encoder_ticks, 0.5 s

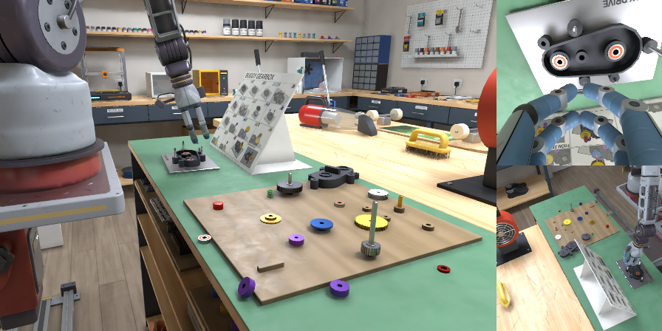R joints -57 42 106 -31 30 7, 583 442 88, 27 -7 -96, 23 97 -1, 5, tips 18 -9 148, 18 12 148, -18 7 146, -18 -6 146. Torso joints 520. Base. Camera 288 -566 289, 39 88 -27, 91 -41 0
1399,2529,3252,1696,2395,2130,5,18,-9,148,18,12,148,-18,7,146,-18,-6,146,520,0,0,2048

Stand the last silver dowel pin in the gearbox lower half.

1454,2455,3390,1622,2327,2159,0,18,-3,145,18,4,145,-18,4,145,-18,-4,145,520,0,0,2048
